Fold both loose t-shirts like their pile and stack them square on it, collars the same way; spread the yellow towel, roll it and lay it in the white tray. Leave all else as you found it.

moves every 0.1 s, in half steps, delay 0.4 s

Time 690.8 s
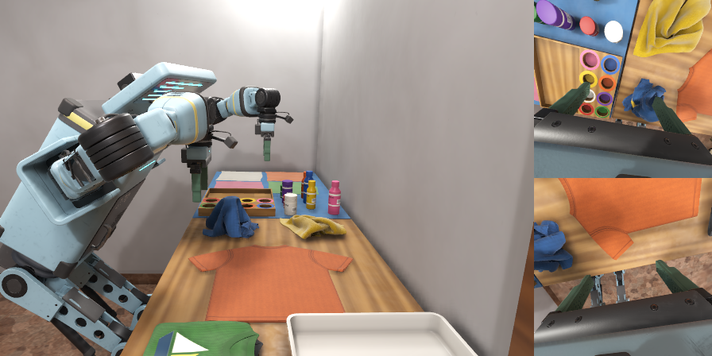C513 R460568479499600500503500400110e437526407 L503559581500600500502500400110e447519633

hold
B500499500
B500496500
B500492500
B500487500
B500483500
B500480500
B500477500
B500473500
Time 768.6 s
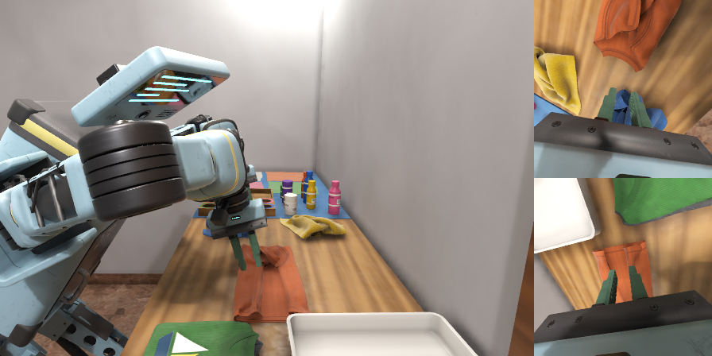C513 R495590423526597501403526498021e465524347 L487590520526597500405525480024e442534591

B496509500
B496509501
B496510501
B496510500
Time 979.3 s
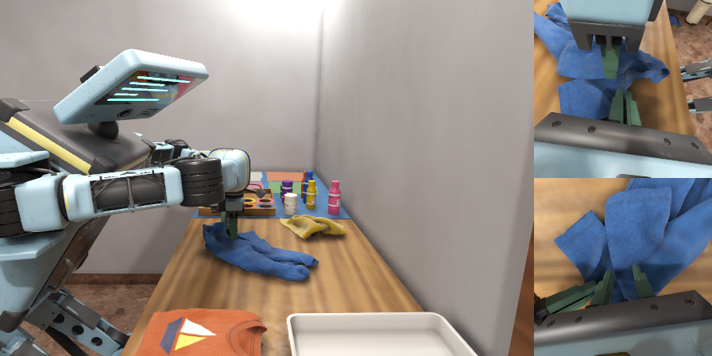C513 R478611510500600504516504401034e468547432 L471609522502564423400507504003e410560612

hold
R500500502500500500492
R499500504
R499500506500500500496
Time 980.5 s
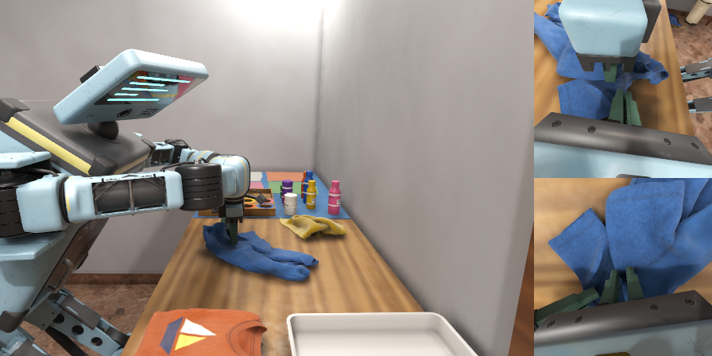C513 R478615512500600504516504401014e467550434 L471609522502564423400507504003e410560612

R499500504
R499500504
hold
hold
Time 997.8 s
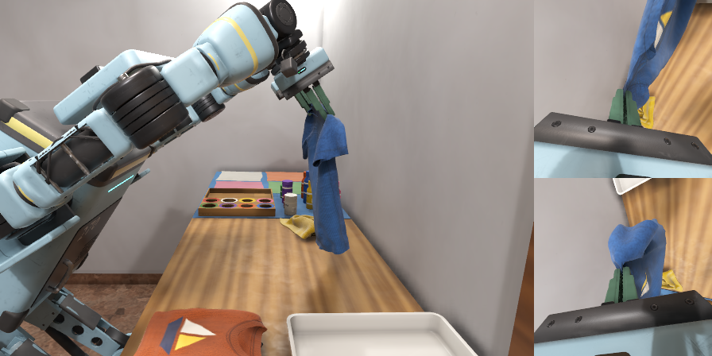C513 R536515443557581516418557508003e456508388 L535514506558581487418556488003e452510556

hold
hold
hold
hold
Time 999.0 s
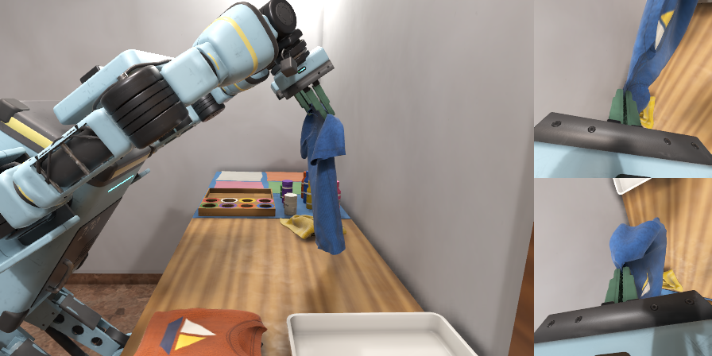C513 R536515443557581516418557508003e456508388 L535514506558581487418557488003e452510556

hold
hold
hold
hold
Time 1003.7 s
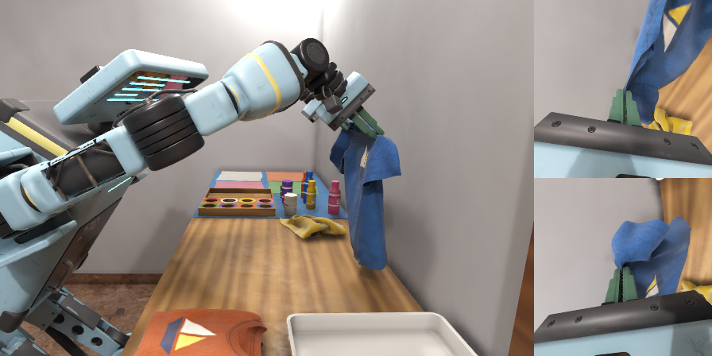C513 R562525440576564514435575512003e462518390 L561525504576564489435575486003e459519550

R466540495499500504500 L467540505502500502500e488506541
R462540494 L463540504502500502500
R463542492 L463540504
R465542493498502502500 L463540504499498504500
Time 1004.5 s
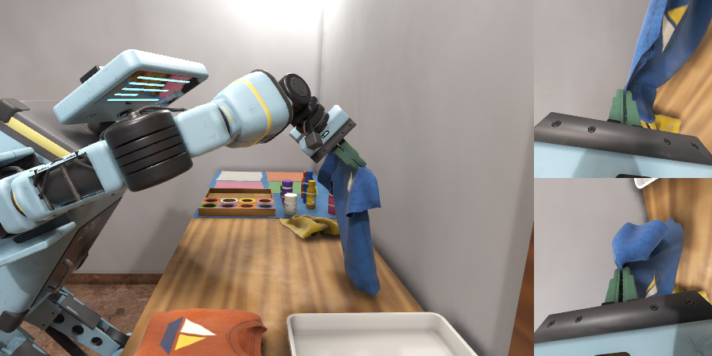C513 R552542439575565514434574512003e460523376 L551541504576565489434574486003e457524564

R466540495 L463542504500500502500e488506526
R464540495500502502500 L463542504499500504500
R462540494499502504500 L463540504
R462542494e491508480 L463542504501498504500
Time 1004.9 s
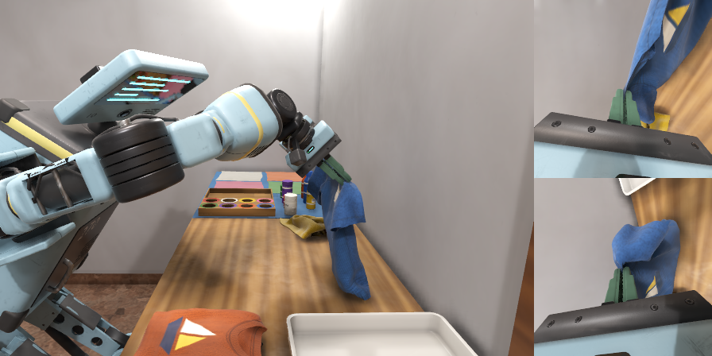C513 R545550439573566514432573511003e459526371 L544549504574566489433573486003e455527569

R464542495e491504482 L461540506
R462540494497500504500 L461540504
R460540494 L461540504499500504500
R462542494 L461542504
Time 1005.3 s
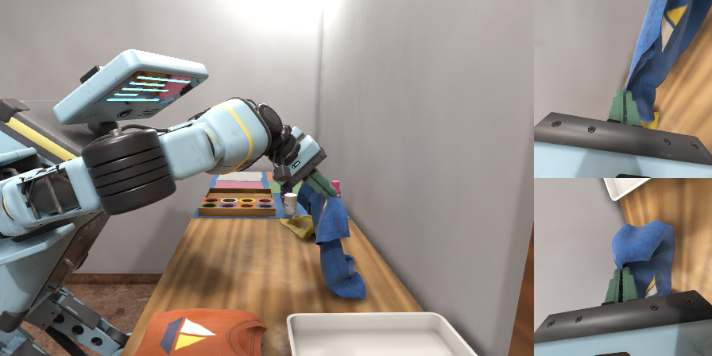C513 R538558439572567514431572511003e457528366 L536557504573567489432572486003e453529574

R462542494500502502500 L461542504
R462542494499502504500 L459542504502498502500
R460542496 L459542504501498504500
R460542496 L461540504
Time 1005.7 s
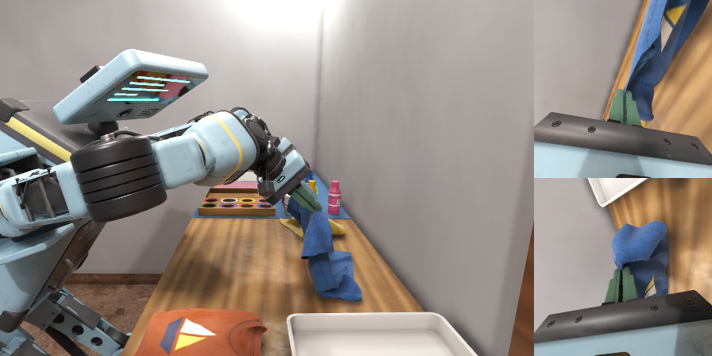C513 R530566439571569515430570510003e455530362 L528565504572569488430570486003e451532578

R460542496499500504500 L459542504501500504500e492506513
R460544494499500506500 L457544504501500506500
R458544494499500508500 L457544504501500506500
R458544496 L457546504501500508500
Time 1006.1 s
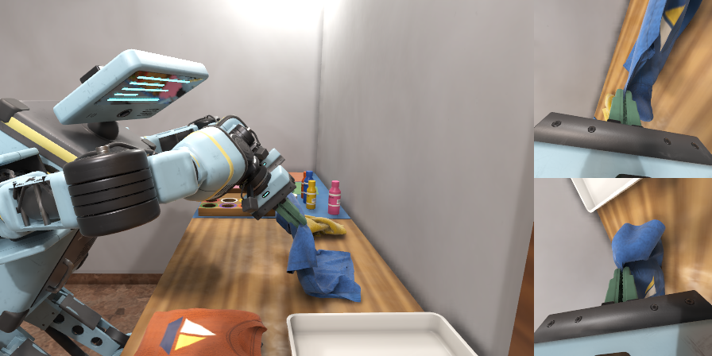C513 R522574439570570515429569511003e454533359 L520573504571570488429569486003e450535581

R458546496497500506500e496510489 L457546504
R456548495499500506500 L457546504501498506500
R458544496499502506500 L457544504501500508500
R458544494499502508500 L457542504499500508500
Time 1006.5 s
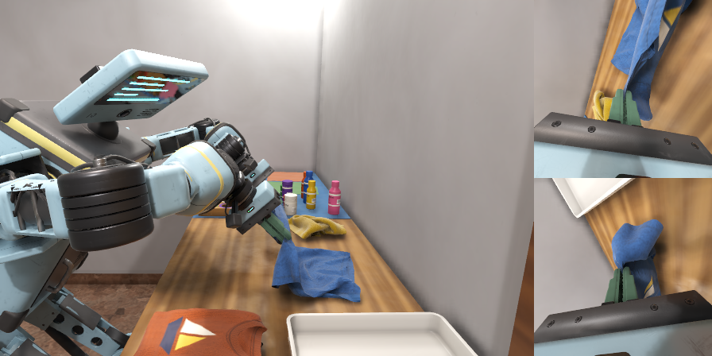C513 R513583438568572515426567510003e453537356 L512582503568572488427567487003e449537584

R458542496499500508500 L457542504499500506500
R460540496499500506500 L459540504501500506500
R462538496499500506500 L459538504501500506500e497506504
R464534495497500506500 L463536504501500506500e497508504
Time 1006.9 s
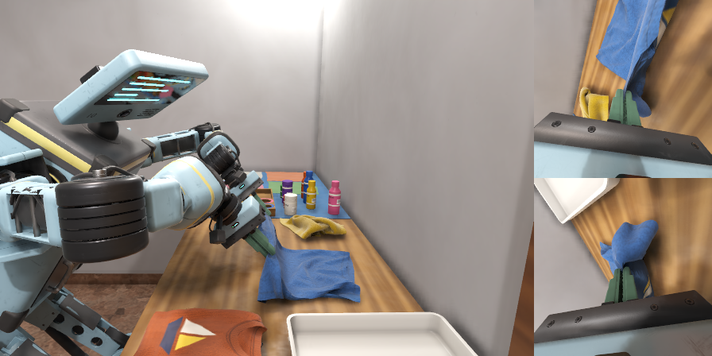C513 R505592438565574515424564510003e453540355 L503591503565575488424564488003e449541585

R466532495497500506500 L465532503501500508500
R468530497499500508500 L467530503501498508500
R470528495499500508500 L467528503501500506500
R470528495499500508500 L467526503501500506500
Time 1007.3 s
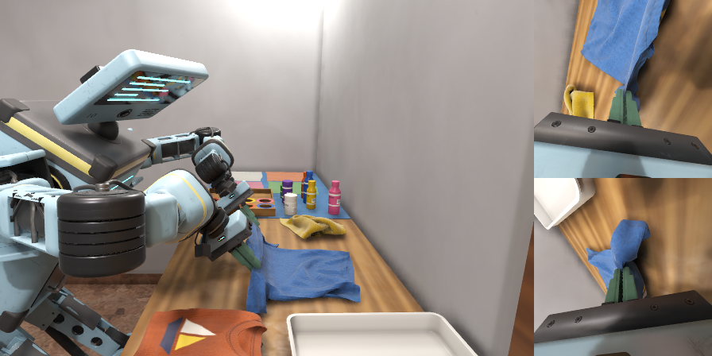C513 R496600438562577516421561509003e453544354 L495599503562577487422561488003e448544586

R470526495499500506500 L469526503501500508500
R472524496499500506500e500502500 L473524504501500508500
R474520496499500508500 L473520504501500508500
R476518496499500508500 L473518504
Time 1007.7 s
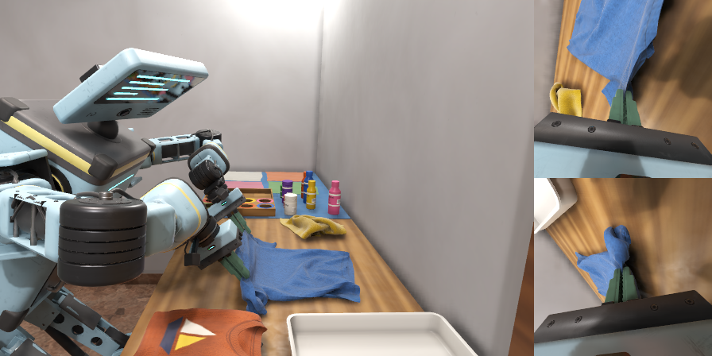C513 R490606438558580516419558508003e453547353 L489605503559580486419558488003e448547587

L483512504501500504500
R493506495
hold
L495502505500498502500
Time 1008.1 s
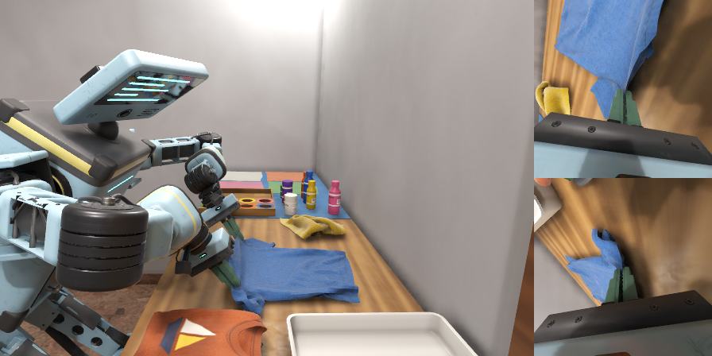C513 R485610438554582517416554508003e453548353 L483609503555582486417554489003e448550587

R496502497
hold
hold
B499500500
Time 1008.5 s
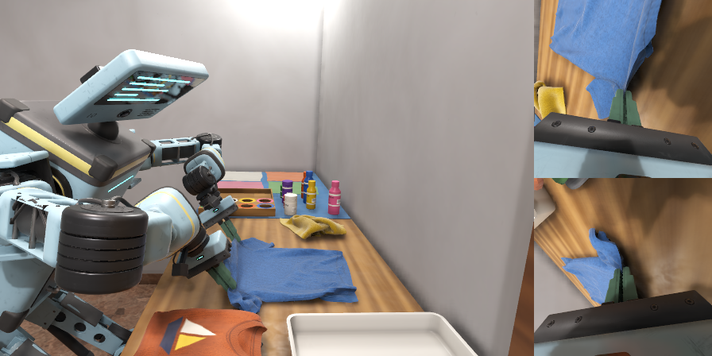C513 R483611438553583517415553507003e453549353 L482610503554583486416553489003e448551587

B490500500
B475500500
B461500499
B454501499
B456501499
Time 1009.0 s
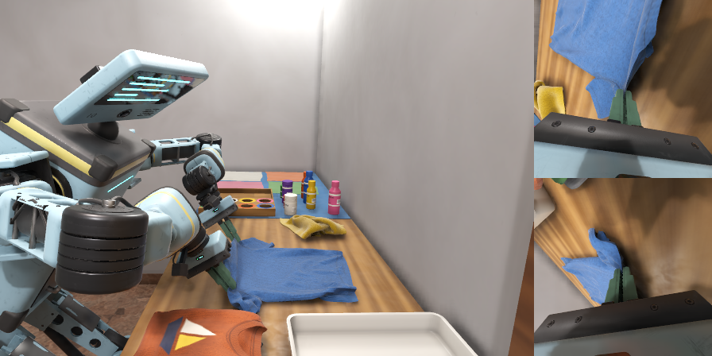C513 R483611438553583517415553507003e453549353 L481611503554583485416553489003e448551587

B467500500
B484500500
hold
hold
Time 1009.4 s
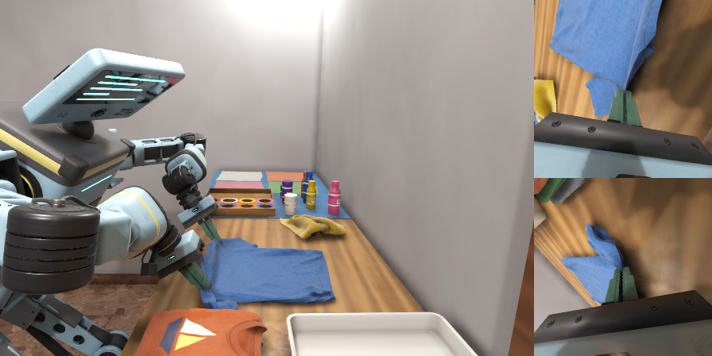C513 R466611437553583517415553508003e438549353 L464610502554583485416553489003e434551587

hold
hold
hold
L497502504
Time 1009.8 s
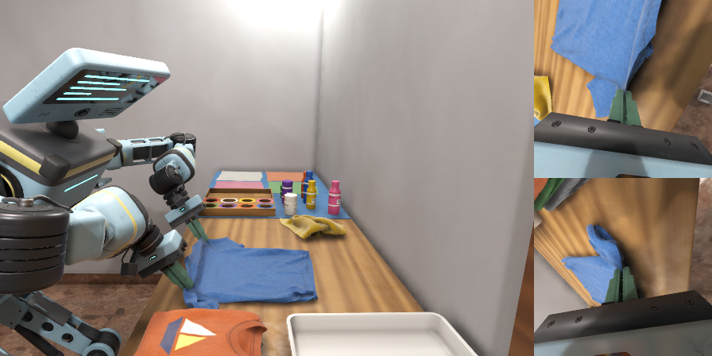C513 R459611437553583517415553508003e429549353 L458610502554583485416553489003e424551587

hold
hold
R494506499 L494506501
R488512498500500502500 L488514500
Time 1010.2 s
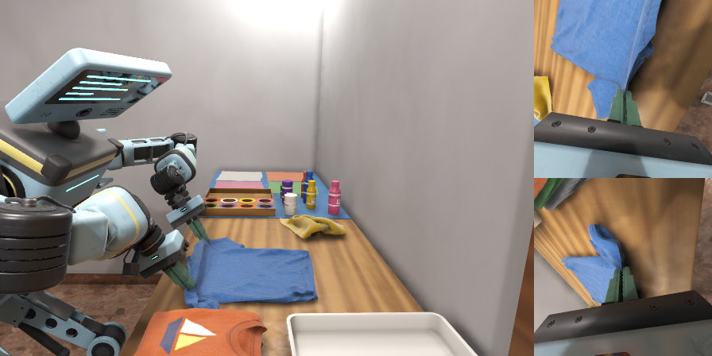C513 R460611437553583516415553508003e429549353 L458610502554583485416553489003e425551587

R484516498499500504500 L486516502501500504500
R486514496499500506500 L485514504501500506500
R488510496 L487512504501500506500
R490508497497500506510 L489510504501500506510
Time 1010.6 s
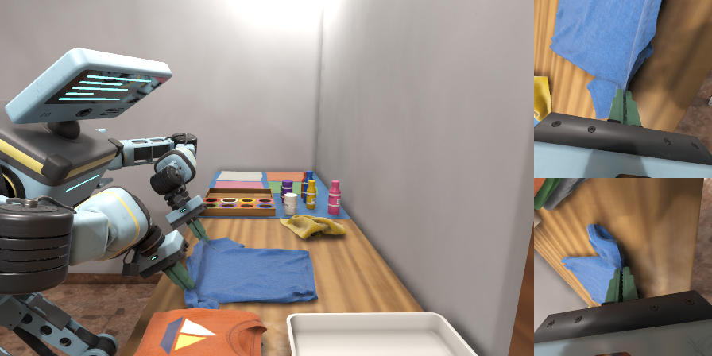C513 R459612437553583516415553508003e429549353 L458611502554583485416553489003e425551586

R492506497497500504507 L491506505501500504508
L493502503
L494500499
hold
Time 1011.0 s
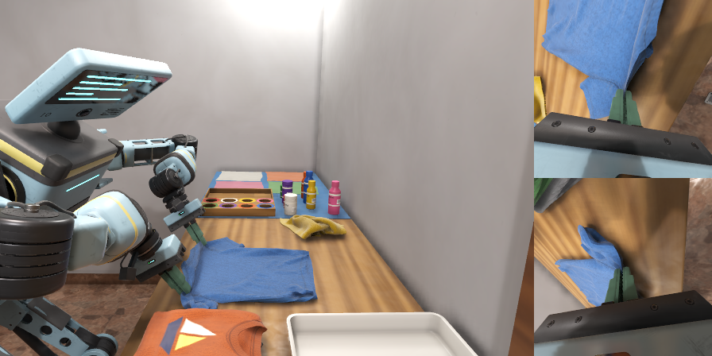C513 R457614437551584517414550507003e429550353 L456614502552584485414551490003e425552586

hold
hold
R498500500
hold
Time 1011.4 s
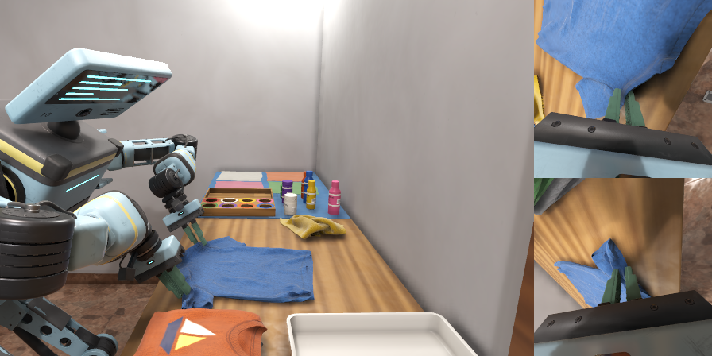C513 R456615437550585516413550507010e429550353 L455614502551585486414550490011e425552586

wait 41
R500500500500500500510 L500500500500500500510
hold
R496498501500500502504 L496500499500500502511
R490494500501500506500 L490494500499500506500
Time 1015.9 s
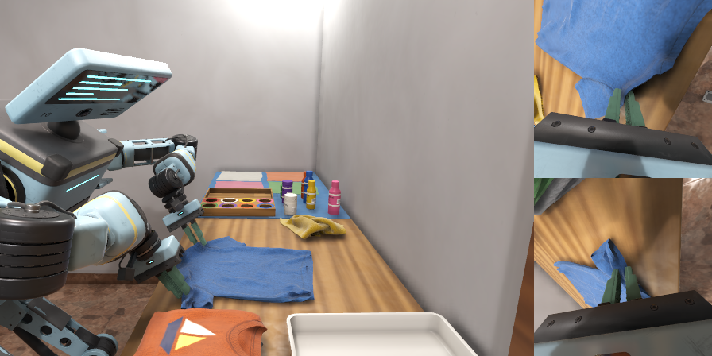C513 R456615437550585516413549507010e429550353 L455614502550585486414549490011e425552586

R482490499500498510500 L482488501500502510500
R478482499500498512500 L480482499500502514500
R480476501500496514505 L482476499500502514505
R492468501500496514500 L492468499500502514500
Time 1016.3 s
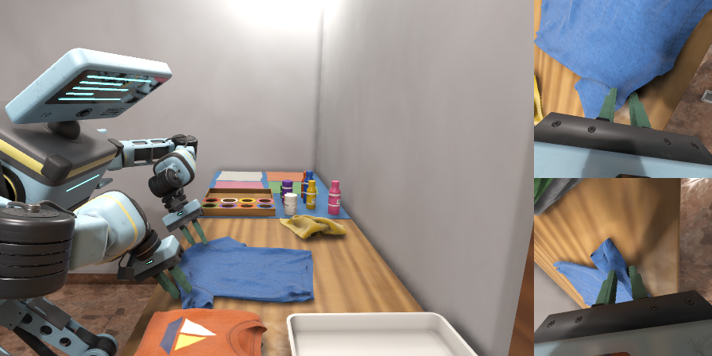C513 R455615437549586516413548507022e429550353 L454614502549586486413548490022e425552586

R502462500500498514503e494466499 L502464500500502514503e496486499
R508458499500498514500 L510456500500502514500e495466503
R512456500500498514500 L512456502500502514500
R514456500500498516500 L514456500500504514500
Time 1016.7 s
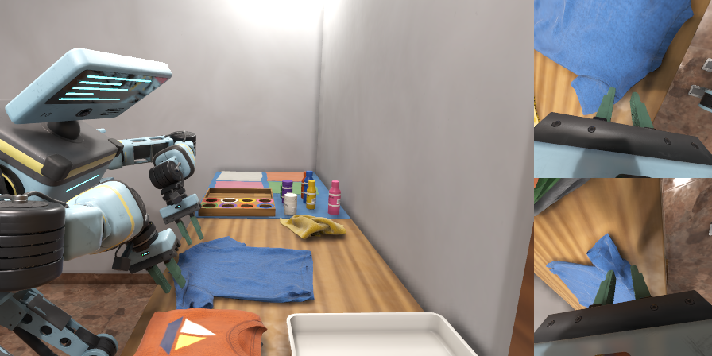C513 R451610437540590517408540505027e428547351 L450609502541590485409540491027e424549587

R518456501500498514503 L520458501500504514503
R524460502500496514500 L526460500500502514500
R530462501500496516500 L530462501500502516500
R534462501500498516500 L534464501500502516500
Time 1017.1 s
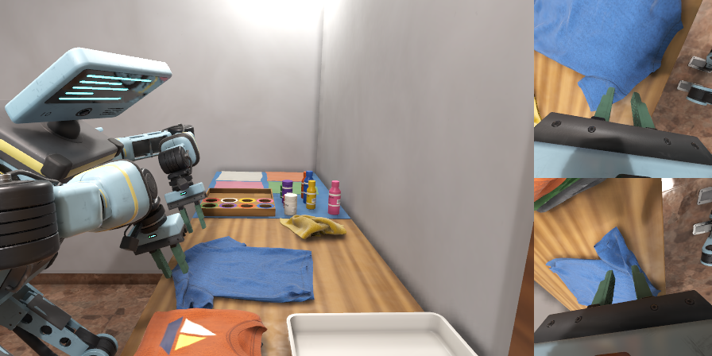C513 R453601437530594517405530504030e427541351 L452600502531594485405530493030e423543587

R534466501500498514500e509482518 L536466501498502514500
R522478501501498508500 L522480499499502508500
L508492499
hold
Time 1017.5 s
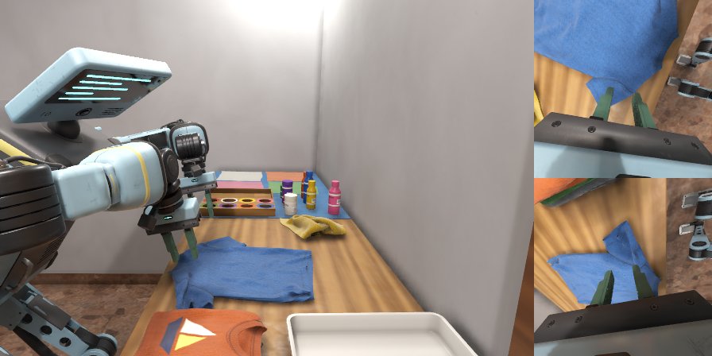C513 R459592437519597518402519501033e427537353 L458591503519597484402518495033e424539586

hold
hold
hold
R502502498 L500502500
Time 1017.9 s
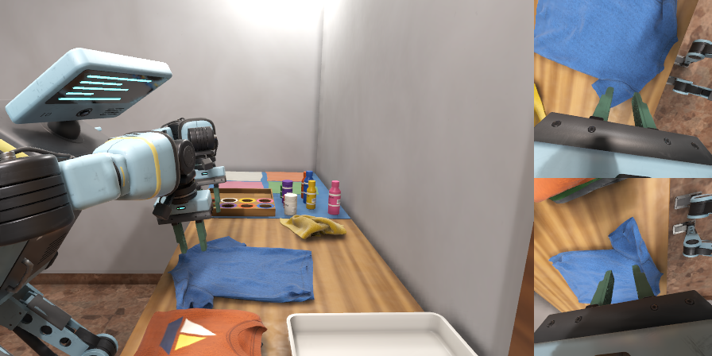C513 R463588437513597518401514500033e428535355 L462588502514598483401513496033e425538584

L500502502
hold
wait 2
B502502498
B508508490
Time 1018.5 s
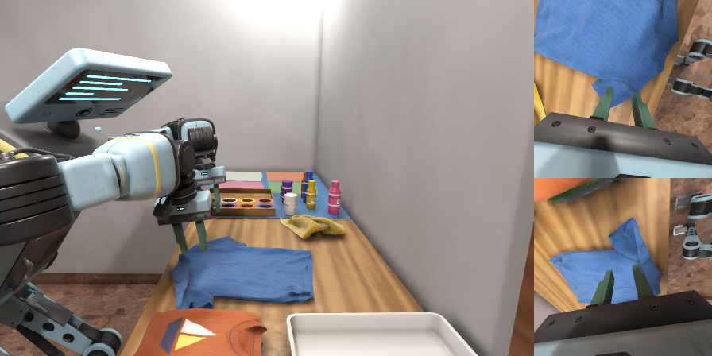C513 R463589437514597518401514500033e428535355 L462588503514597483401514496033e425538584

B516516480
B524523472
B528528467
B529529466
B527526468
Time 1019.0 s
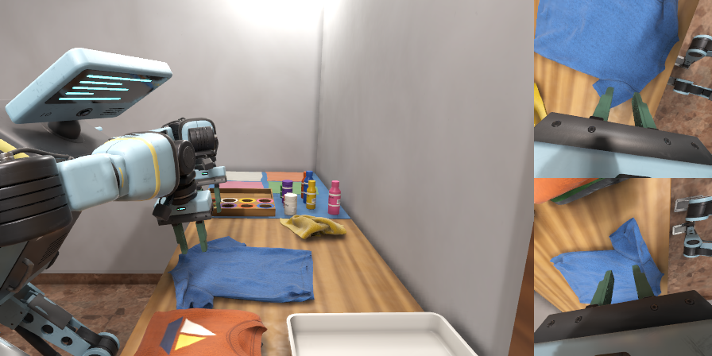C513 R464588436514597518401514502033e428535355 L463587502514597483401514497033e428538585

B522521474
B514514483
B506506493
L496498497
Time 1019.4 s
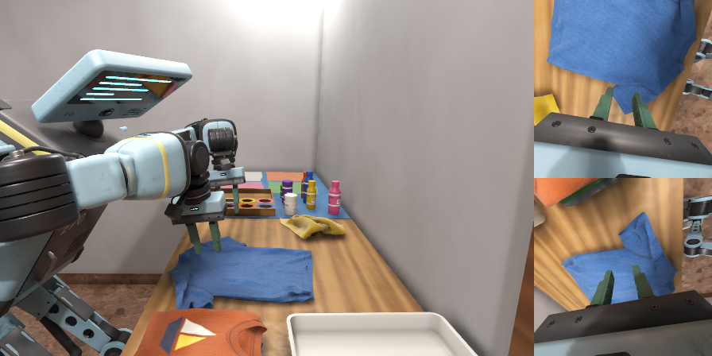C513 R472589437515597516402514511033e428535359 L477588503512598481401514506033e449538587

hold
hold
hold
hold
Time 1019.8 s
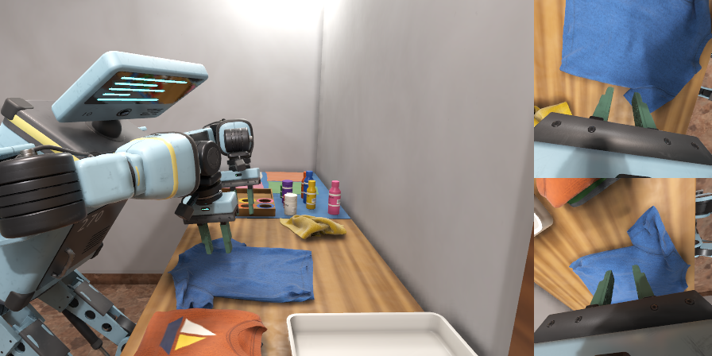C513 R477589437516597515402514516033e429535361 L486588502511598481402513512033e463538588

hold
hold
R496506497498486500500 L495508505502490502500
R492510497496472499500 L492516511503480505500
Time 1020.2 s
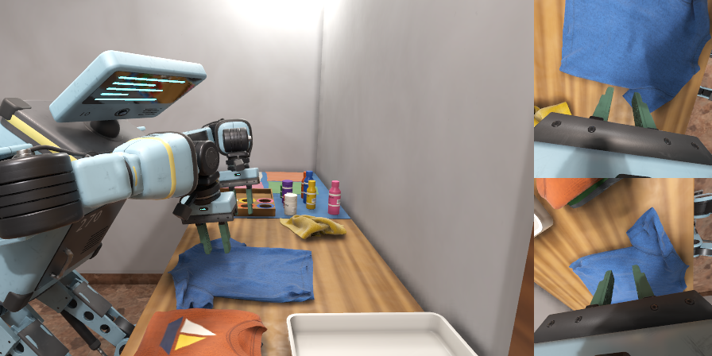C513 R476589437516597515402514516033e429535361 L486588502511597481402514511033e462538588

R490512497496466499500 L490520515503476505500
R490512497496466499500 L490518515503476505500
R490512497496466499500 L488518514503476505500
R490512497494466499500 L488520512503476507500
R489512494494466499500 L490520513503476507500
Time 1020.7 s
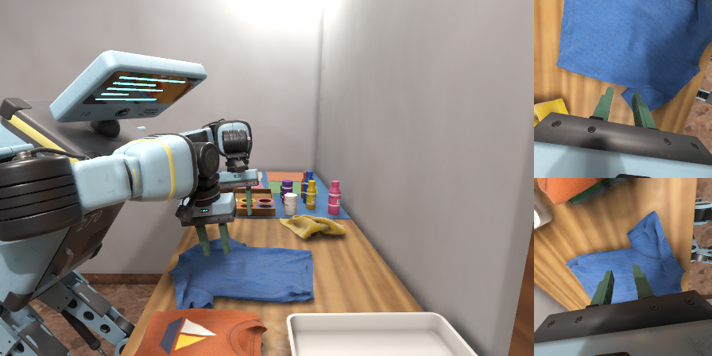C513 R476590436515598516401514506033e429536360 L485590503511598483401512504033e462538588

R491510495496466499500e496500497 L490518513503478505500
R491510495496466499500 L490518513503478505500e497498506
R490512497496468499500 L490518515503476505500
R490512497496468499500 L490518515503476505500
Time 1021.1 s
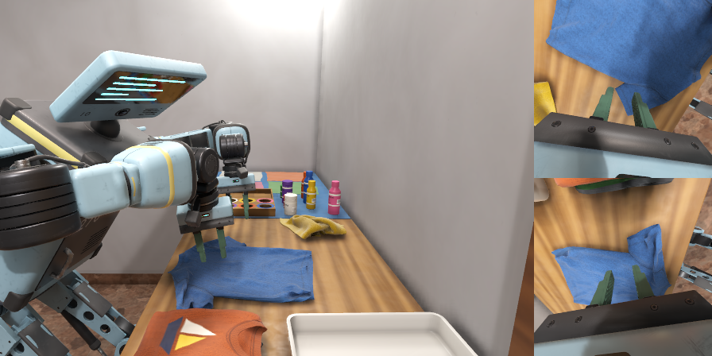C513 R474592435512598516403515480033e428538360 L482594506510599487401508486033e462540589

R491512495496466499500 L488520514503476507500
R491512495494466499500 L488520512503476507500
R490512497494466499500 L490518513503476505500
R490512497496466499500 L490518515503476505500
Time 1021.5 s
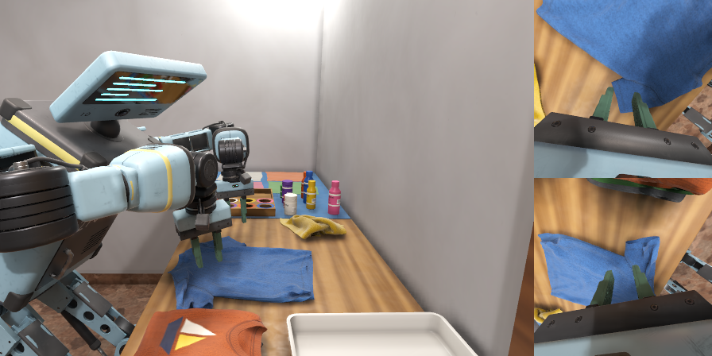C513 R471595434508598515412515456033e428539359 L480598509508599491405505469033e461540590

R490512497496466499500 L490518515503478505500
R488512496496466499500 L490520513503478505500
R490512497494466499500 L490520513503476507500
R491512495494468499500e500498500 L488520514503476507500
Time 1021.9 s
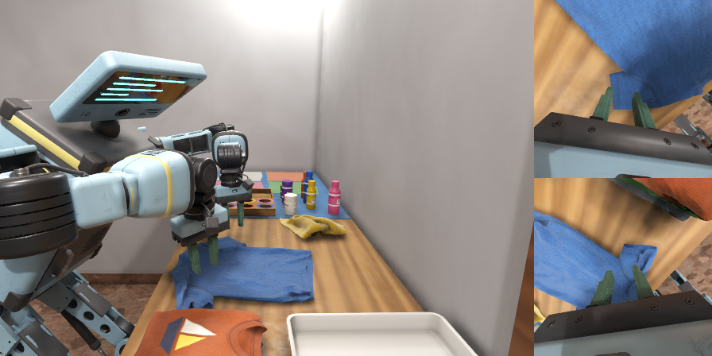C513 R469597433506599514426513434033e428541359 L478602512506600495412503453033e461542591

R491512495496468499500 L490518513503478505500
R491510495496466499500 L495510507502486502500
R490512497496466499500 L498502502
R490512497494466499500
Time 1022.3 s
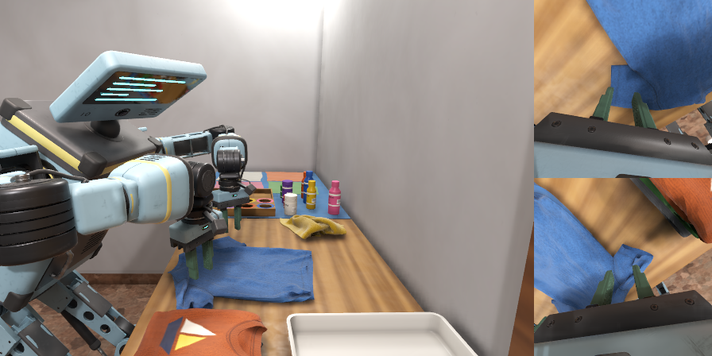C513 R467600432503599512445511417033e428542358 L476606515502600498421501438033e461544592

R490512497494466499500
R490512497496466499500
R491512495496468499500
R491510495496468499500e498498498 L500500500
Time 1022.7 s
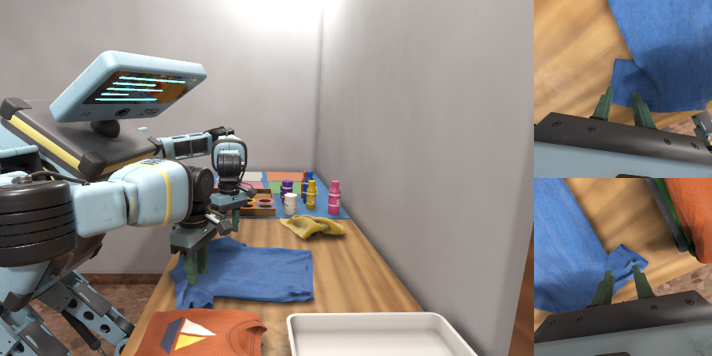C513 R465602431501600509468509406033e428543358 L474609516500600500429500430033e461545593

R490510497494466499500
R490512497494466499500
R488512496496466499500
R491512495496468499500
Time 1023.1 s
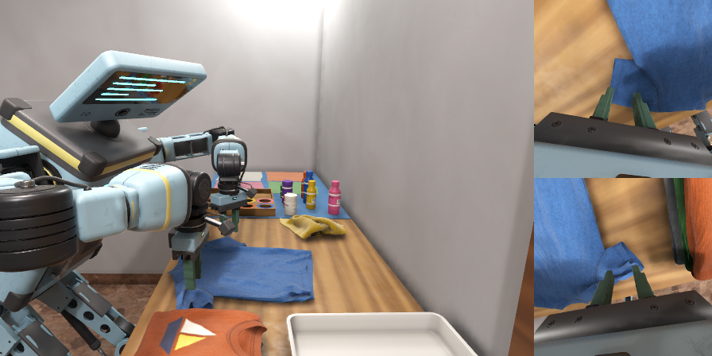C513 R463605430500600506493506400033e428544358 L474608516500600500429500430033e461545593

R493510495496470499500
R494508497496480499500
hold
hold
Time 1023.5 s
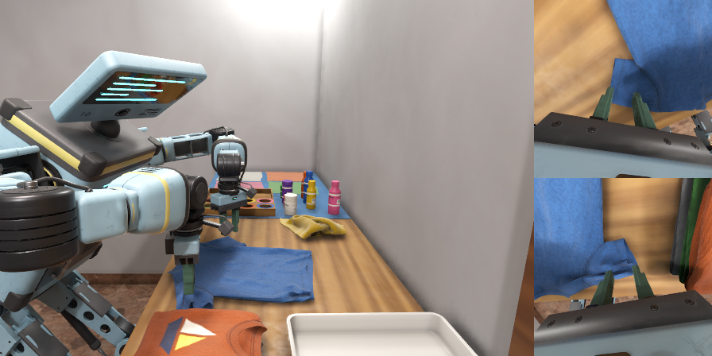C513 R461608430500600502519502402033e429545358 L474609516500600500429500430033e460545593

hold
hold
hold
R500498500
